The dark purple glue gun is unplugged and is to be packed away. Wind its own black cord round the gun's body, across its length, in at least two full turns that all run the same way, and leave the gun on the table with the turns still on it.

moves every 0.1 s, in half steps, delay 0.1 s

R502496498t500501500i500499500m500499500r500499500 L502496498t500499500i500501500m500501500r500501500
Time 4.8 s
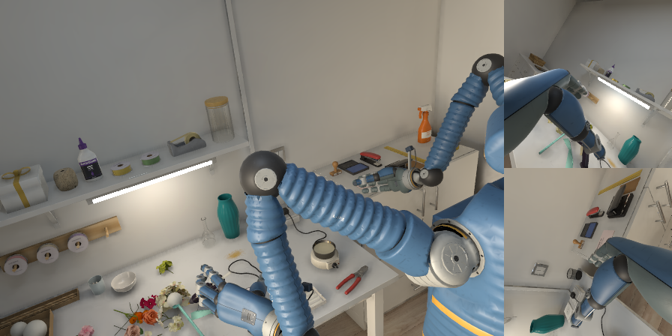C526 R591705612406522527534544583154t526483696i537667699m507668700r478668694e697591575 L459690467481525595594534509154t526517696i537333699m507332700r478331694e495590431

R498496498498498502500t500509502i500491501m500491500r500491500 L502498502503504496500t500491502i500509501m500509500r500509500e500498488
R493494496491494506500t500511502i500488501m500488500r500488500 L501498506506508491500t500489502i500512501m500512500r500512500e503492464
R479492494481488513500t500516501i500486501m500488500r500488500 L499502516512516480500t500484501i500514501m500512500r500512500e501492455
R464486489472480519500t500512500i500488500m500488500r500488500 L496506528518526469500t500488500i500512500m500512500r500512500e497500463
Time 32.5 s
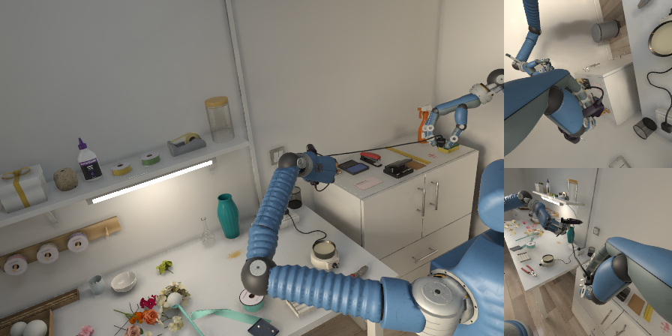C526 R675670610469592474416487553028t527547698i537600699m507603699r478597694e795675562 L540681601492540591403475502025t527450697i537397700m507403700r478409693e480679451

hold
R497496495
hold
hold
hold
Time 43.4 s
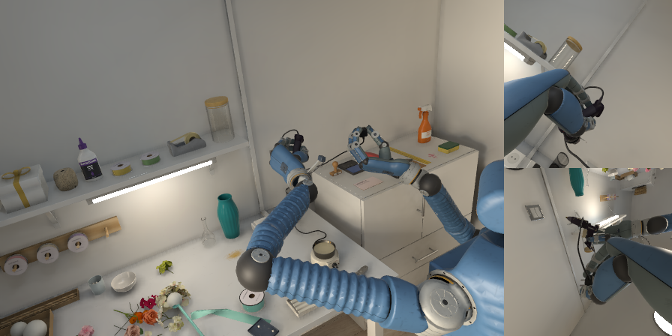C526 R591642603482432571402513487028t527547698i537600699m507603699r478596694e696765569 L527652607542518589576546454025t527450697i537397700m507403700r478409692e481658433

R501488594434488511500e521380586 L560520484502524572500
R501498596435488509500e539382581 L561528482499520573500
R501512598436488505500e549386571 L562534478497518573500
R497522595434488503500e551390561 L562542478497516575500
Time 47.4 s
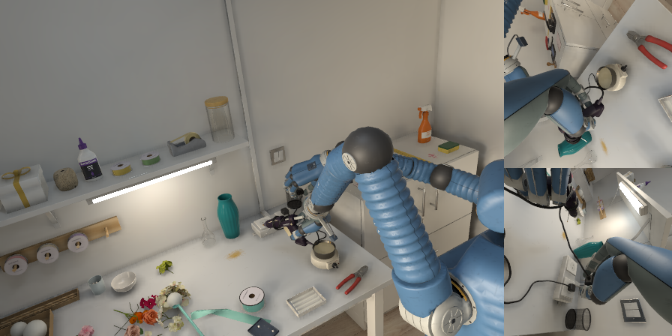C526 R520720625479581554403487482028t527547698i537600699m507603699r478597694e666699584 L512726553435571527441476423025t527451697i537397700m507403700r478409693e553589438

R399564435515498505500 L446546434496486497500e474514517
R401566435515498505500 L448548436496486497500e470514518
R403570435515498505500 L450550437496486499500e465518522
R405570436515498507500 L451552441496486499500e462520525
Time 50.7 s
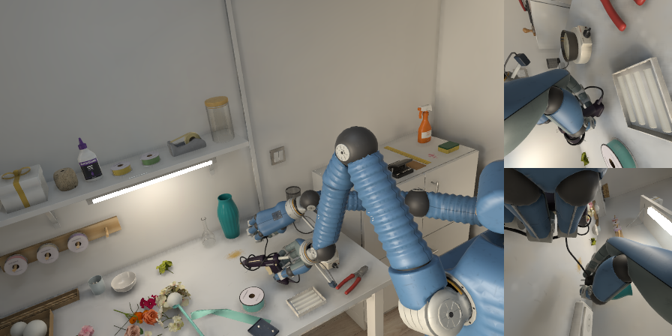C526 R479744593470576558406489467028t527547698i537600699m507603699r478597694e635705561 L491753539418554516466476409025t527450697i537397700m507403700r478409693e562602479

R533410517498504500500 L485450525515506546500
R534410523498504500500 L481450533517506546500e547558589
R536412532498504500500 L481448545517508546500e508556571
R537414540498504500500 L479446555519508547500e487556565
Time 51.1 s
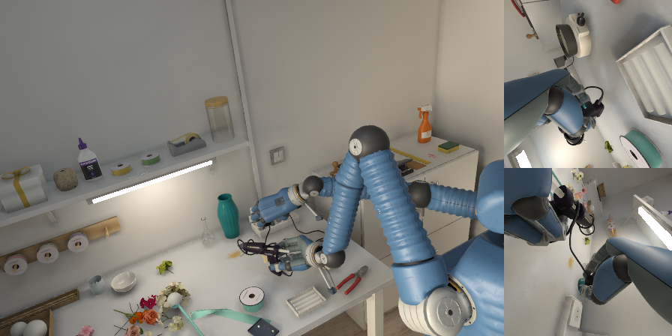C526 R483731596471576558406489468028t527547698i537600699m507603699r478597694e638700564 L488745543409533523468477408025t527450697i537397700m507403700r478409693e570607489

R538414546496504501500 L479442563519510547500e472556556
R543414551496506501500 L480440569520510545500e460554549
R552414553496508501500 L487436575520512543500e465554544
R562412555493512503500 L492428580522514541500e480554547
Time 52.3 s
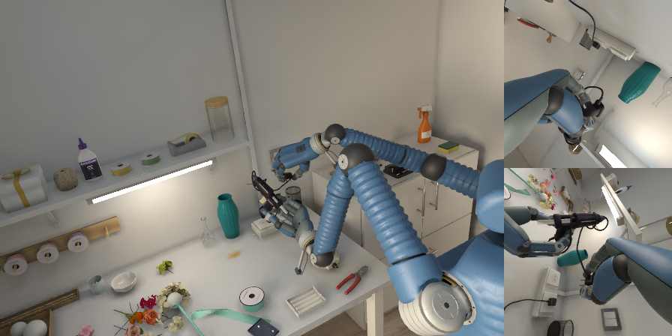C526 R515690622479582553402481490028t527547698i537600699m507603699r478596694e659680579 L488705585420455541459489409025t527450697i537397700m507403700r478410692e565627508

R570444537489516502500 L529428567518516522500e478522510
R550460524492512500500 L521446547511512516500
R528476512 L515468526506508509500
R513488505
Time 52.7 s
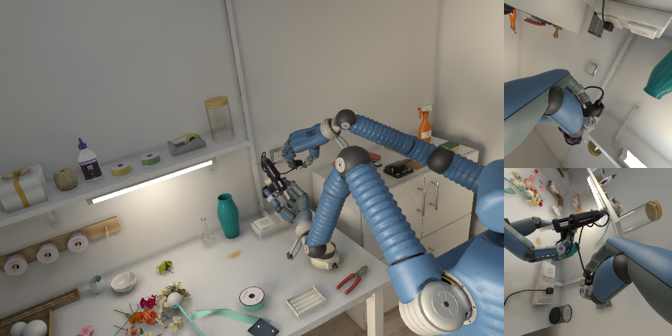C526 R528680629481585549402478501028t527547698i537600699m507603699r478596694e666676583 L493692597432440542453493412025t527450697i537397700m507403700r478410692e563630509

R506494501
hold
L502494498498502500500
L502494498
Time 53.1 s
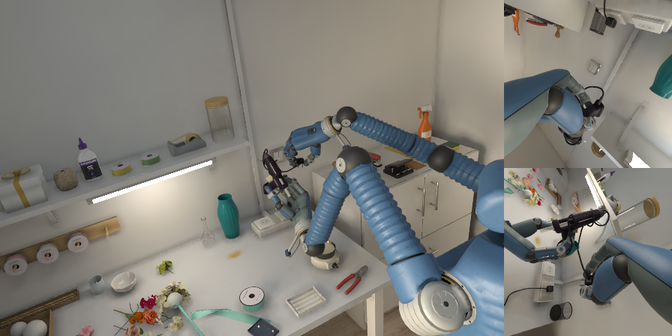C526 R529679630483586549402479502028t527547698i537600699m507603699r478597694e666675582 L494691599434438542451493413025t527450697i537397700m507403700r478410692e563630509

hold
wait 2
R504496499
R506498499 L504496501
L506494501
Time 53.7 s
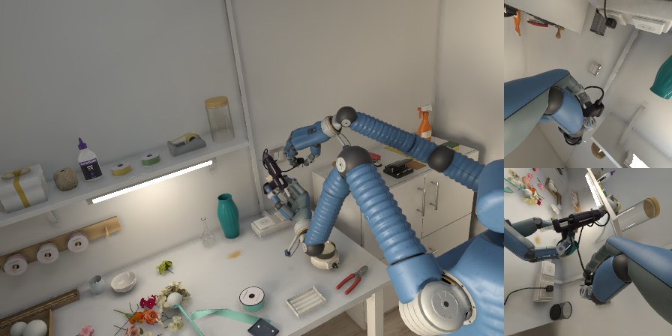C526 R529679630483586549402479502028t527547698i537600699m507603699r478597694e666675582 L494691599434438543451492413025t527450697i537397700m507403700r478410692e563630509

hold
L504494499
hold
hold
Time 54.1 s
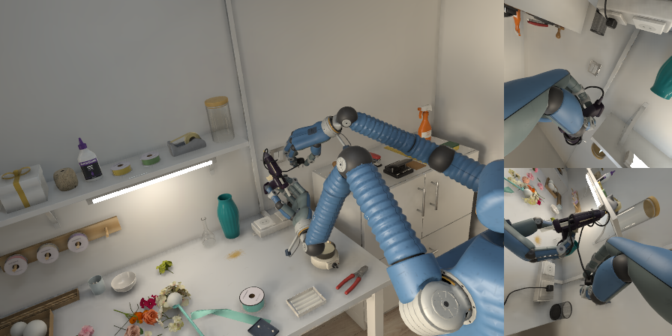C526 R529679630483585549402479502028t527547698i537600699m507603699r478597694e666675583 L494691599434438543451492413025t527450697i537397700m507403700r478410692e563630509

R502496500 L504496499501502496500
R497494505502500502500 L506496499502506490500
R489494514505500505500 L509496498504512478500
R483492521506500509500 L509496498508516471500
R478494526508500510500 L509494496509520465500
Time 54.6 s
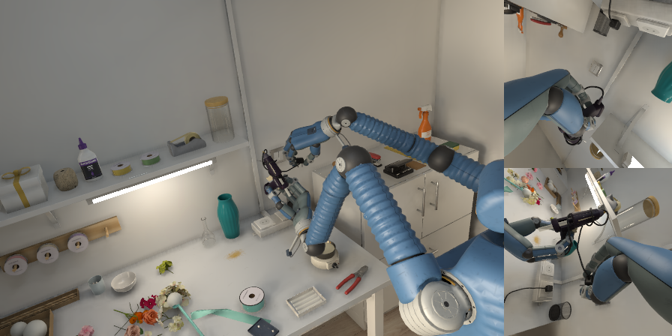C526 R528679632482585550403478502028t527547698i537600699m507603699r478597694e665675582 L495691599431443545447498415025t527450697i537397700m507403700r478410692e561628507

R476494528510498512500 L513494498509522463500
R477500532510500512500 L515492497512524462500
R477504534510500512500 L518490500512524462500
R480514537508502510500 L522484500514524462500e446494473
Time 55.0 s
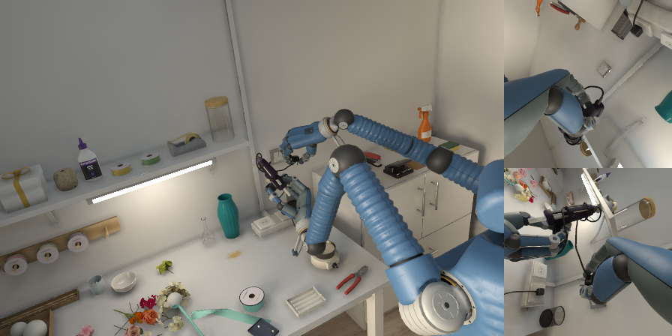C526 R523679637477581554404472501028t527547698i537600699m507603699r478597694e664677582 L496692599426456551438515423025t527450697i537397700m507403700r478410692e554625502

R481520541506502509500 L526480503513524464500
R483526542506504509500 L529478506515526464500
R485530544504504509500 L533474507515524464500
R485538542505504507500 L533472507518524463500
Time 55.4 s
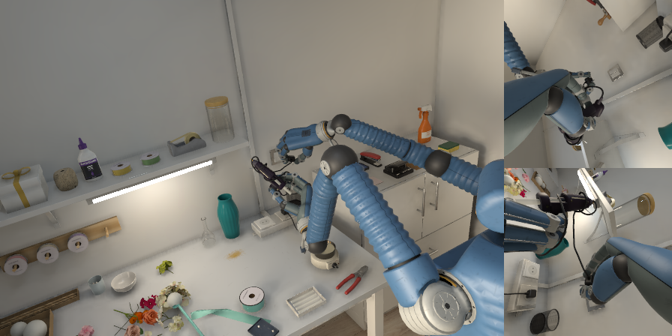C526 R519682645474578556405467502028t527547698i537600699m507603699r478596694e662681582 L500691600425468558434536434025t527450697i537397700m507403700r478410692e547622496

R486544538503504507500 L533472507516522462500
R485556532501504506500 L531472506516520460500
R487566526499504506500 L527472508514518460500
R487574522497504504500 L527470508514516462500
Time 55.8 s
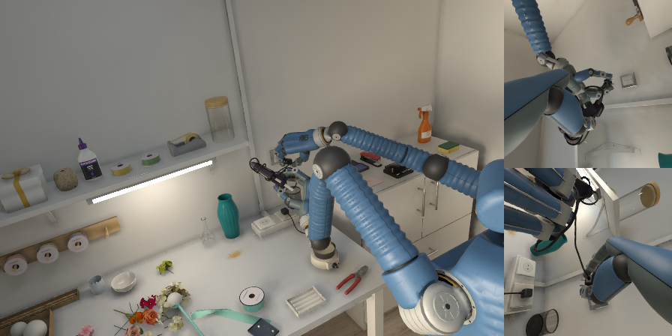C526 R516690651473577557407465504028t527547698i537600699m507603699r478597694e660685581 L505688602426480565438556446025t528450697i537397700m507403700r478410692e541620490

R488570520495504503500 L523470507513514464500
R491558514 L520474504510510471500
R494540509 L514482503508508479500
R502520502 L510488502e480512500
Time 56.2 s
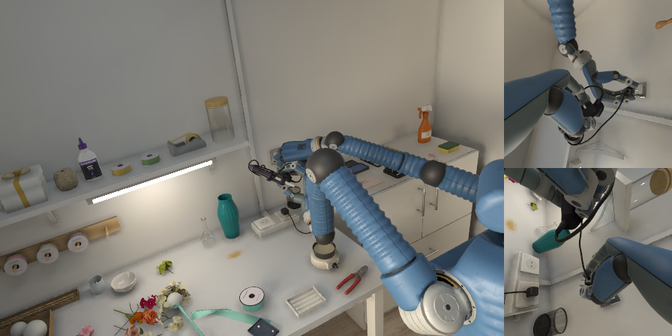C526 R513701654473579556407464507028t527547698i537600699m507603699r478597694e658690580 L509685603428491568447571454025t528450697i537397700m507403700r478410692e537618486

R504508499 L508492500503502496500
L504494499
hold
hold
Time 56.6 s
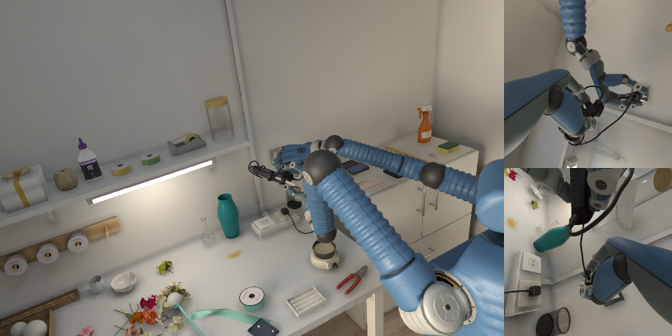C526 R513704655473578556407463507028t527547698i537600699m507603699r478597694e659691580 L510684604428493569450575456025t528451697i537397700m507403700r478410692e535619485

hold
hold
L502494498499500504500
L504494499
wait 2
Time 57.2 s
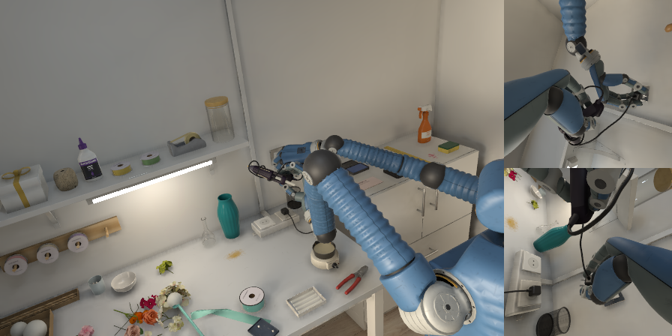C526 R513704655473578556407463507028t527547698i537600699m507603699r478597694e659691580 L510684604429492570449574456025t528451697i537397700m507403700r478410692e535619485

hold
R506506493498500500500 L500492500503502495500
R505520487495498497500 L498488500505504485500
R504546478489496496500 L494482499512508472500
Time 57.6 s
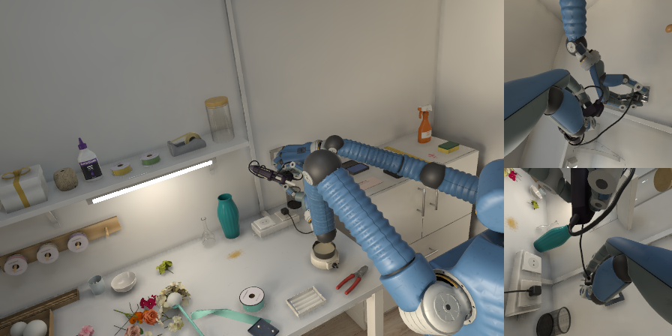C526 R513706654473579555407464507028t527547698i537600699m507603699r478597694e659692580 L509684604429494570451576458025t528451697i537397700m507403700r478410692e534619484

R504566470483494493500e478532485 L490476500517510458500
R504582462479494494500e478540487 L482472498520512449500
R501586455475492493500 L474470497526514444500e422536462
R496582450475494495500 L461470492530510443500
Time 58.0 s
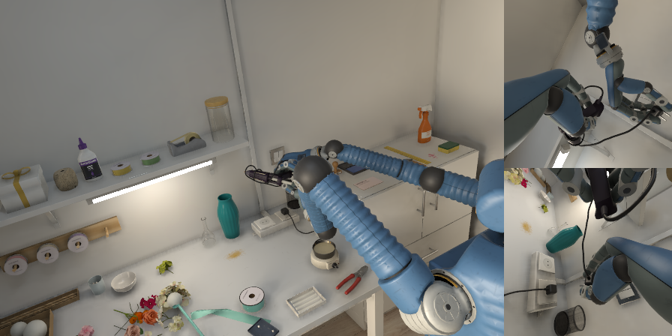C526 R513719649475585545406468507028t527547698i537600699m507603699r478596694e658698580 L507681604433505574473591469025t528451697i537396700m507403700r478410692e524621478

R489574445472494496500 L449472488532508443500
R483566442474494499500 L436472483535502446500
R479554441473494501500 L429470479537500448500
R479544443475496503500 L422474474540496451500
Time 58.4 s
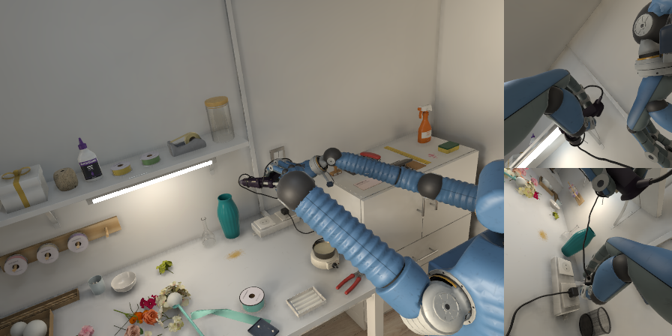C526 R510731639474592531405470508028t527547698i537600699m507603699r478597694e655703578 L497678602439513578506599488025t528451697i537396700m507403700r478411692e511628471

R479536445477496503500 L417474469542492453500
R474524446480496506500 L409474463546490456500
R474516448482496507500 L408476459545488458500
R473510450484496507500 L405478454549486459500
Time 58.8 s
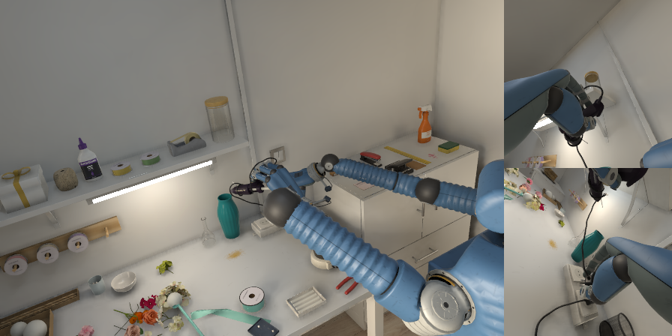C526 R505737629471594519406469510028t527547698i537600699m507603699r478597694e652707575 L482674597438511578534593514025t528450697i537396700m507403700r478411692e501637466

R473506452486496507500 L408478453549484461500e453570492
R471498453486496509500 L413478448550482463500
R472492458488496510500 L417476445552482466500
R473488460488498510500e473494480 L422476441555482470500
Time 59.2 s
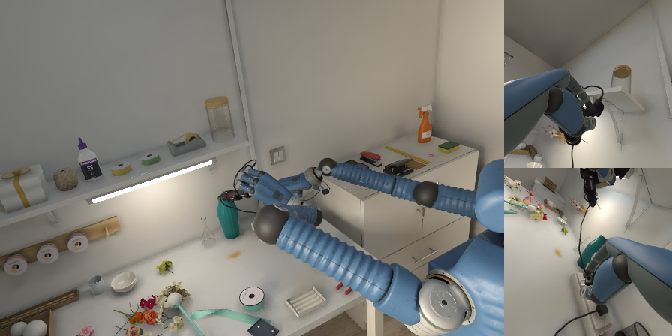C526 R500738622467594511407466511028t527547698i537600699m507603699r478597694e650709574 L468671589434505575550577539025t528450697i537396700m507403700r478411692e495645463

R473488460490498510500e477492483 L426476440557480471500
R475486462490498510500e475492483 L431478439557480473500
R477484465490498510500e475496481 L437476440556480475500e489538514
R480486465490498508500 L446476444556480477500e521480527
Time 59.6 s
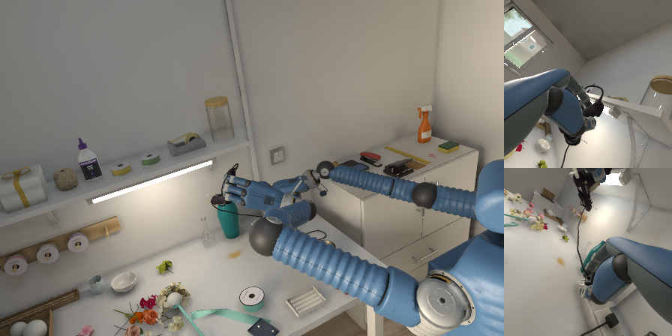C526 R494737615461592504409461512028t527547698i537600699m507603699r478597694e648709572 L453667578425494566557545569025t528450697i537396700m507403700r478411692e490655462

R482490468492498509500 L456476446555482481500e549436540
R484494468492498509500 L466470448557480481500e564416546
R484496468492498509500e477500481 L470468447559478481500e559430541
R485498464491496506500e479494483 L474470448559478479500e551448539
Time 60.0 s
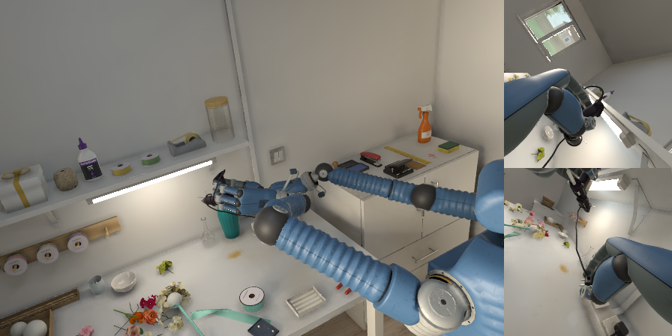C526 R490736610457590499410458513028t527547698i537600699m507603699r478597694e646710571 L445664568418481555553513584025t528450697i537396700m507403700r478410692e498644466

R485500462491496506500e479492483 L477474451559478479500e542462533
R488502461489496504500t500536488i499479493m500487495 L485476454559478481500e535472529
R489504461489498504500 L488478457558480483500e529478526
R493504466491498502500 L495480466547484487500e526484524
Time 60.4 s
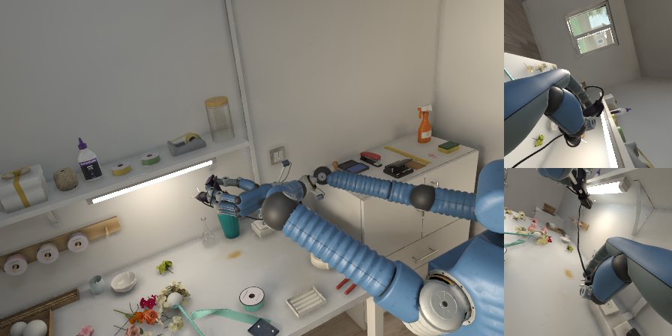C526 R486737603455589492411457514028t527547698i537600699m507603699r478597694e645710570 L441660559411474537543477587025t528450697i537396700m507403700r478410692e503637469

R497502475493498503500 L497484475535488491500e519490518
L501488486519492496500e513498517
R504496493
hold
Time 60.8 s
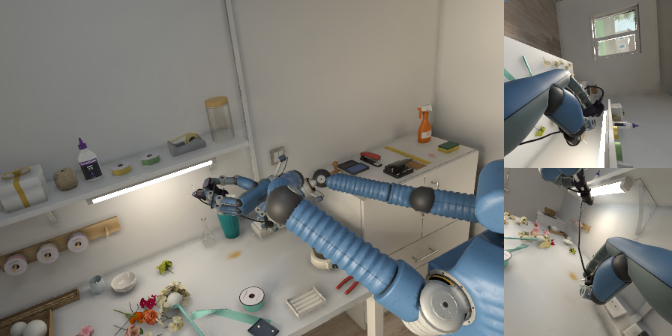C526 R485738600455588489411456514028t527547698i537600699m507603699r478597694e645711569 L440659555408473527537461585025t528450697i537396700m507403700r478410692e506635470

hold
hold
hold
R511500496498500500500 L499494506498504502500e505504513
R515504497496500501500 L493496517495508503500e511498515
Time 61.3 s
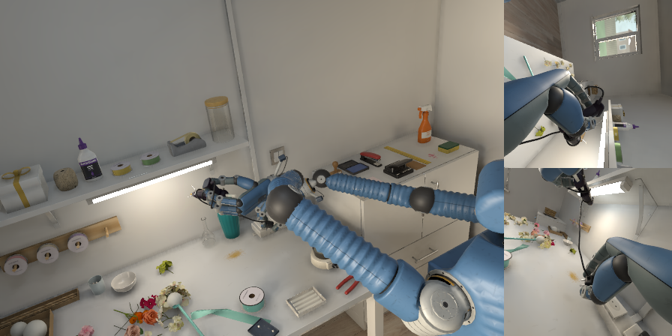C526 R485738600455588489411456514028t527547698i537600699m507603699r478597694e645711569 L440659555408473527536462585025t528450697i537396700m507403700r478410692e506634470

R516510501490502500500 L483498533488514508500e526484522
R515508505485504501500 L477500544479520512500e537478528
R513506507485504501500e491494494 L472504547470520516500e533484529
R514502503487504502500e495492497 L471508541462518517500e522496525
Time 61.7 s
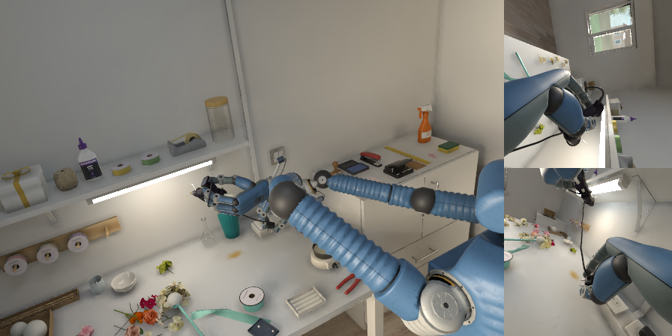C526 R487740600454588485411457518028t527547698i537600699m507603699r478597694e646713570 L436660562412472538545470584025t528450697i537396700m507403700r478410692e511630472

R510490502e496484497 L474510529454512517500
R505478503498502502500e487484491 L478512520447506518500
R501470504502502502500 L483514513443502519500
R498468508505502503500 L487516512441498521500
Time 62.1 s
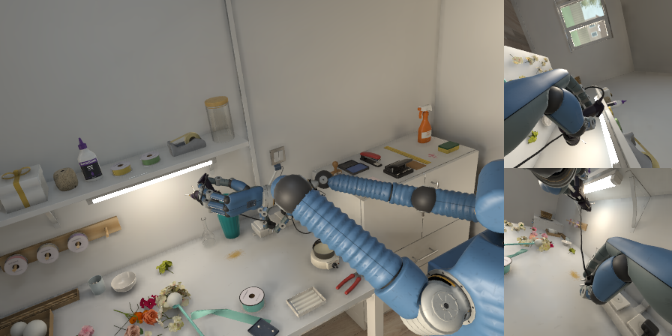C526 R487739601453587482412457521028t527547698i537600699m507603699r478597694e647711571 L432663568418475551553498585025t528450697i537396700m507403700r478410692e513629474

R500468512507504504500 L493518517441500521500
R503470517512504502500 L499518524441500521500
R504472521514504503500 L502522529441502519500
R506474522516504501500 L507522534441504519500
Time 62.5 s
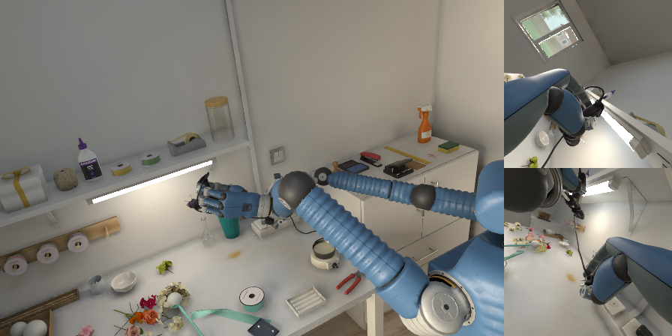C526 R486735604452587486413456521028t527548698i537600699m507603699r478597694e647708571 L430667572421486559553534578025t528450697i537396700m507404700r478411692e517627477

R505478524516504501500 L509526535441504519500
R507480528518504502500 L513528537439506518500
R509480535518504502500 L516534540440508516500
R512478539518506502500 L520538543440510514500
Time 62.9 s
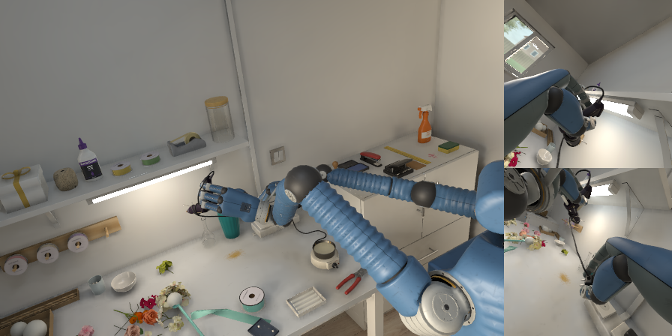C526 R486732609452588495413454519028t527548698i537600699m507603699r478597694e647705572 L432673579424500565550563559025t529450697i537396700m507404700r478411692e523625480

R516478544520508502500 L524544544440512512500
R515480546520508502500 L528548544438514512500
R517484548520508502500 L530552543438516512500
R517488546520506502500 L535556540438516512500
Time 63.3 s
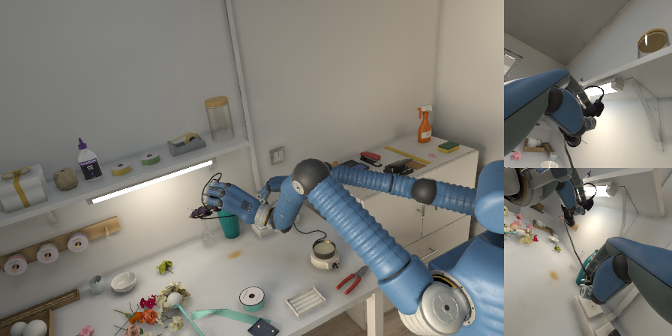C526 R487729617452587507414451517028t527548698i537600699m507603699r478597694e649703573 L435683587428519567549582530025t529450697i537396700m507404700r478411692e529622483

R519490547520508502500e493506496 L540560537439518510500
R519490547518508502500 L544566533439518510500
R519492549518508502500 L549568528439518508500
R517496546518506502500 L551572522439518508500
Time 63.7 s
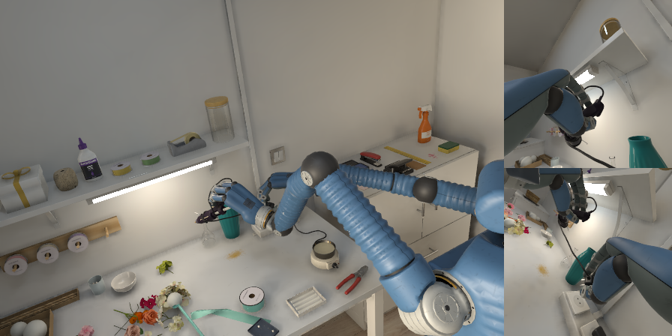C526 R489728625452586517415450516028t527548698i537600699m507603699r478597694e650703574 L441693593433535565546589499025t529450697i537396700m507404700r478411692e535619485

R516502542518506500500 L554572517439520508500
R516504534516506499500 L555572509440520506500
R512506529515506499500 L557572501440520506500
R512508523512504500500 L554568495444518505500
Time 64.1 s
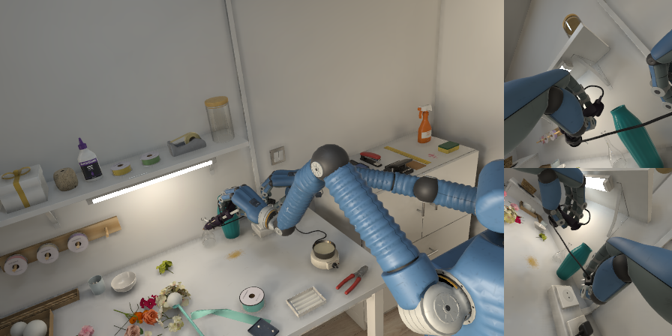C526 R491729634453584528416448514028t527548698i537600699m507603699r478597694e651703575 L450709596438556555539583459025t529450697i537396700m507404700r478411692e545615487

R509508518510502500500 L546554495454516505500
R508504512508502500500 L532538494467510503500
L521520496481506502500
R506496499
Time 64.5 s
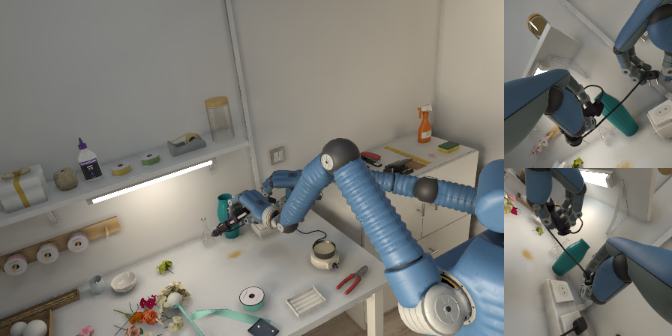C526 R491730638454582533415448513028t527548698i537600700m507603699r478597694e651704575 L457719596441567544532570437025t529450697i537396700m507404700r478411692e550613488

hold
hold
hold
R509498496502498500500 L509494496494502501500
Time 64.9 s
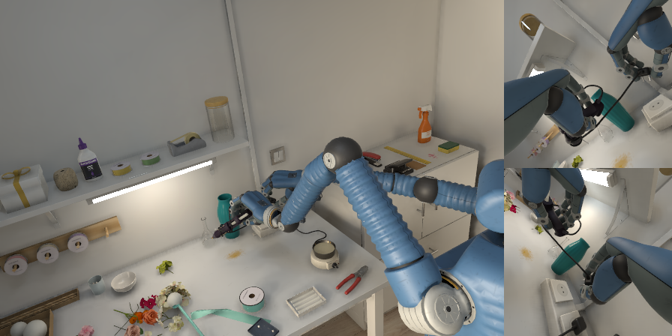C526 R491730638455582534415448513028t527548698i537600700m507603699r478597694e651703575 L458720595441568543532569435025t529450697i537396700m507404700r478411692e551613488

R509500494505496497500 L518490493489506502500
R512504490507492493500 L536480491479510502500
R515504487508490491500 L550472486471514502500
R513508478508488491500 L557472479465516503500
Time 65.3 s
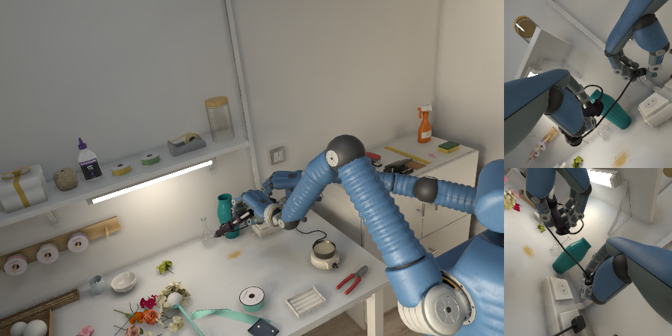C526 R492731638456582535414450509028t527547698i537600699m507603699r478597694e651704575 L461719594442571541529564429025t529450697i537396700m507404700r478411692e553611487

R508510469504488491500 L553478472460516504500
R498516451497488493500 L537494460458514506500
R488520436489490496500 L519512449456510505500
R481524423482490498500 L504526440456508505500
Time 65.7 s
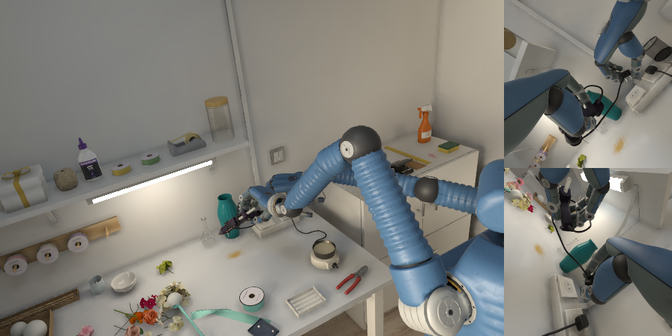C526 R492735631457584533411454502028t527547698i537600699m507603699r478596694e651704575 L469718588443578526520544413025t529450697i537396700m507403700r478411692e563602480

R476526416480492500500 L499536434456506505500
R475528411477492502500 L497544432456504505500
R475530409477492503500 L500552431456504505500
R475530409477490503500 L504558429456504503500
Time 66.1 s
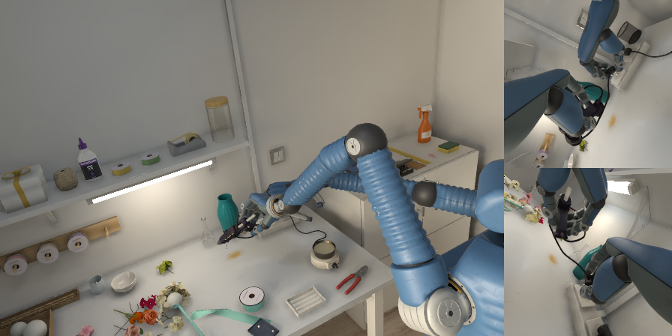C526 R487740617456587520411454504028t527547698i537600699m507603699r478597694e648708572 L468726576442581508516521404025t529450697i537396700m507403700r478411692e566602480

R474532407475490503500 L508566428457502501500
R475534409475492503500 L514572429457500500500
R477532410475492503500 L520578433462500496500
R479532410477492502500 L527580438467498493500
